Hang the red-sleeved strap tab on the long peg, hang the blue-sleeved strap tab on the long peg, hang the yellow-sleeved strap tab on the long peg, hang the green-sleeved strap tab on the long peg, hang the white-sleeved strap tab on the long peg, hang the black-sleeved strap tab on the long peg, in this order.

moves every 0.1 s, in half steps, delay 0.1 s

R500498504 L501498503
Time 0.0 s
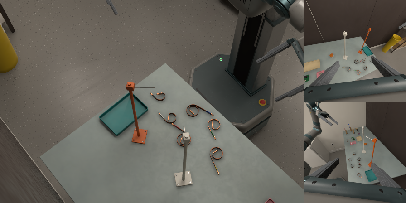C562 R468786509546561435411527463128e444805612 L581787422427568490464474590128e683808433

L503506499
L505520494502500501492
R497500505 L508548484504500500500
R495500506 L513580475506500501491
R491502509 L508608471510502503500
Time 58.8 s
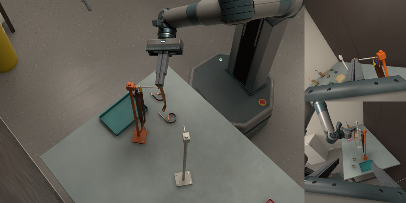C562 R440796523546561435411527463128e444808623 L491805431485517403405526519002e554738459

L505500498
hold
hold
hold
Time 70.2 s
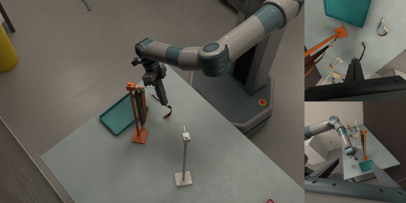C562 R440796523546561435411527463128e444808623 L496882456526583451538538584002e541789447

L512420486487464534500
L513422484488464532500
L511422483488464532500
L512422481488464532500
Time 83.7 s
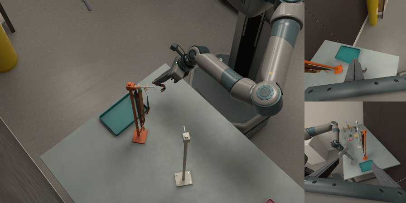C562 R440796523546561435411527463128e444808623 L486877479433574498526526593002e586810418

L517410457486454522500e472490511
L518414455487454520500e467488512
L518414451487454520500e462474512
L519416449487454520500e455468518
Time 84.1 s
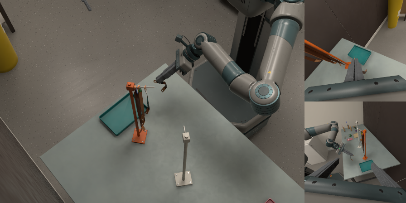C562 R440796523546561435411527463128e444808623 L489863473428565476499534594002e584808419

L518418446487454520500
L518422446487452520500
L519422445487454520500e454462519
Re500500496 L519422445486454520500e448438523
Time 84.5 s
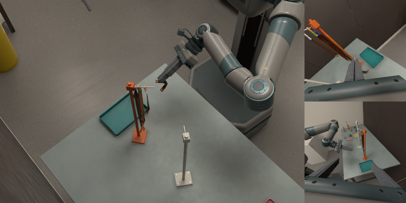C562 R440796523546561435411527463128e444808623 L491850465430555454472538588002e578804421

L518420442486454520500e449412526
L518422442486454520500e447402534
L517422444487452520500e451390535
L517422444487454520500e450364551
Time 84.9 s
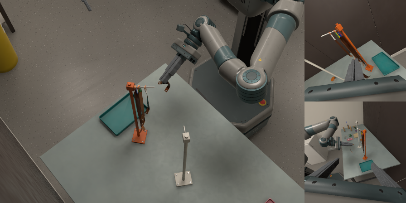C562 R440796523546561435411527463128e444808623 L494838456438543434448539576002e570793424

L518420442487454520500e455342562
L518418442487454520500e459338571
L519418440487452520500e467354573
L516418441488452519500e475374571
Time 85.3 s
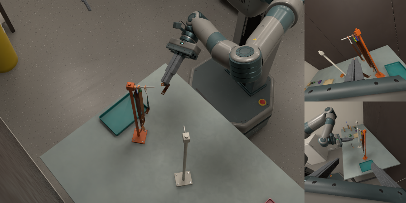C562 R440796523546561435411527463128e444808623 L496826447452532418427537557002e563770433

L513420439490454520500e481394569
L508424444490456520500e483418561
L504430448491460518500e483438552
L494442459493468514500e482450549
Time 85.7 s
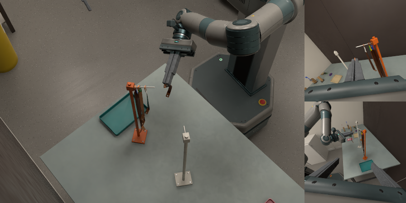C562 R440796523546561435411527463128e444808623 L498814437471522407412531535002e560752443

L480456469495478511500e477458549
L474474480e475468550
L475486492e476476542
L483496498e482486531
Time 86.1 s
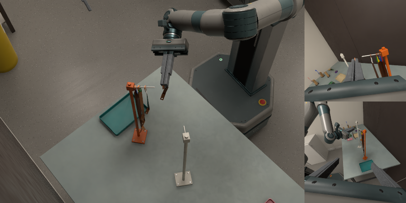C562 R440796523546561435411527463128e444808623 L495806431484517403405526520002e557744451

L491498500500500500500
hold
hold
hold
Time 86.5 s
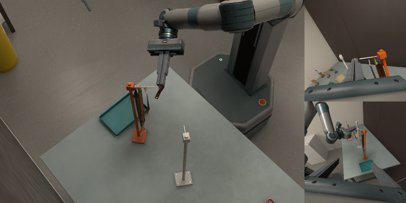C562 R440796524546561435411527463128e444808623 L492806431485516403405526519002e555742455

hold
hold
L504500500
hold
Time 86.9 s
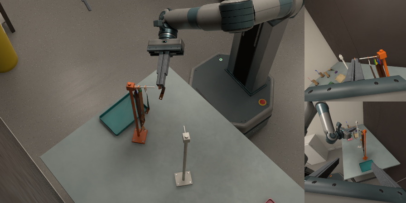C562 R440796523546561435411527463128e444808623 L492806431485517403405526519002e555742455

hold
hold
hold
hold
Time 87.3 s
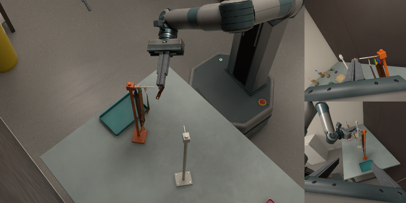C562 R440796523546561435411527463128e444808623 L492806431485517403405526519002e555742455

hold
hold
hold
L495500502
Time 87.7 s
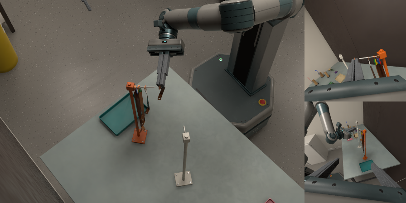C562 R440796523546561435411527463128e444808623 L492806431485517403405526519002e555742455

L487504503
L481506506
L479506505
L481504506
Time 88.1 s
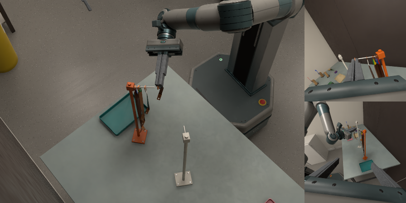C562 R440796523546561435411527463128e444808623 L491807432485517403405526519002e553743456

L480504503
L477504506
L472506506
L470508507
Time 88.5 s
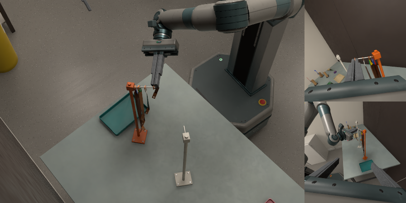C562 R440796523546561435411527463128e444808623 L487808432485517403405526519002e551744457

L472508506
L482506504
hold
L500500500
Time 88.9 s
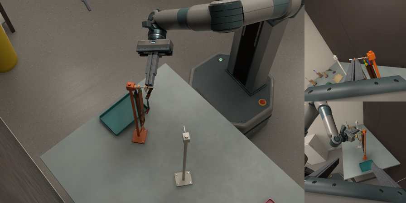C562 R440796523546561435411527463128e444808623 L482809434485517403405526519002e547747459

hold
hold
hold
hold
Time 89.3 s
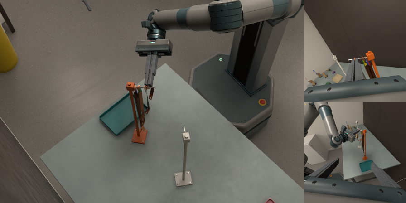C562 R440796523546561435411527463128e444808623 L481809434485516403405526519002e547747459

hold
hold
L504498500500500500510
hold
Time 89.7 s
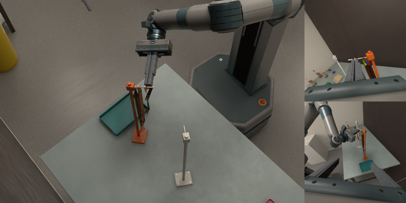C562 R440796524546561435411527463128e444808623 L481809434485516403405526519002e547747459

L504498502
L505498512
L511496528500500500507
L519492559e481482542
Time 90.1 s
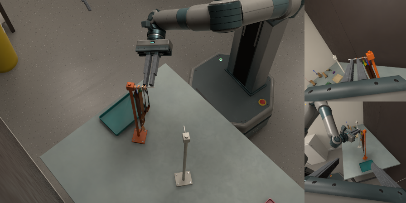C562 R440796523546561435411527463128e444808623 L481809434485516403405526519012e547747459

L530488587500500500528e476452582
L542482607e475428615
L555480613499500502513e482422628
L566478605e493422629
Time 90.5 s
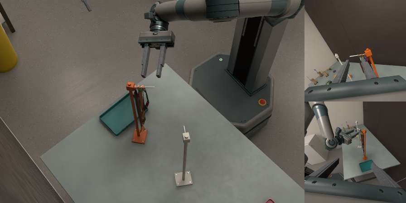C562 R440796523546561436411527463128e444808623 L484808445484516403406526520047e544741469

L567480590502498501500e501436608
L558484563e505456574
L544488541
L528494521
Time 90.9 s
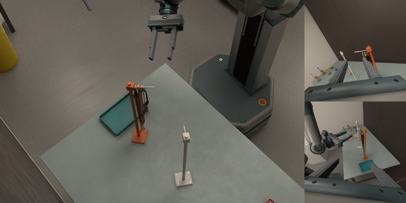C562 R440796524546561435411527463128e444808623 L494805461484516403405526520060e544729487

hold
hold
hold
hold
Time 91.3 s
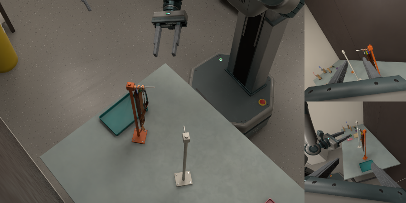C562 R440796523546561435411527463128e444808623 L496805463484517403405526519060e544728489

L504498500
hold
hold
hold
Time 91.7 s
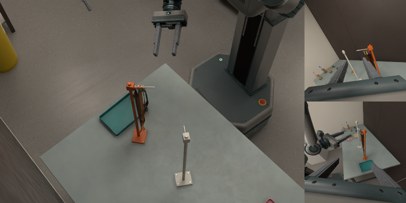C562 R440796524546561435411527463128e444808623 L497804464485517403405526519060e544728490

hold
hold
hold
hold
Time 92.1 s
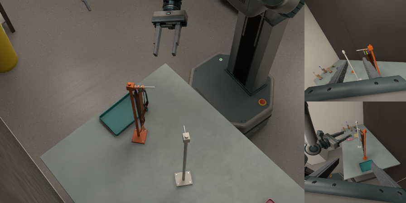C562 R440796524546561435411527463128e444808623 L497805464485517403405526519060e544728490

hold
hold
hold
hold
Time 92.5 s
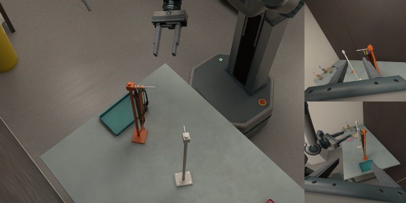C562 R440796524546561435411527463128e444808623 L497805464485517403405526519060e544728490

done
